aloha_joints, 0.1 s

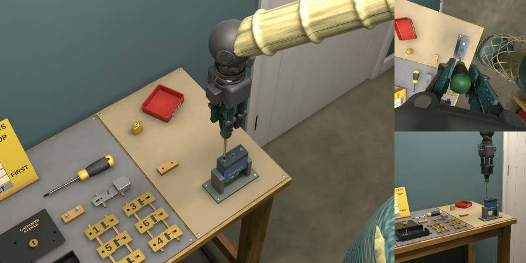R joints 160 -12 48 104 -10 -55 126, 512 239 299, 1 0 -100, -95 -32 0, 31. Torso joints 611. Camera -180 530 1262, 57 -18 -80, -31 -95 0
[2.796, -0.201, 0.842, 1.816, -0.167, -0.954, 2.192, 0.28, 0.611]

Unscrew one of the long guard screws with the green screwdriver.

[2.769, -0.189, 0.859, 1.822, -0.210, -0.945, 2.221, 0.15, 0.612]
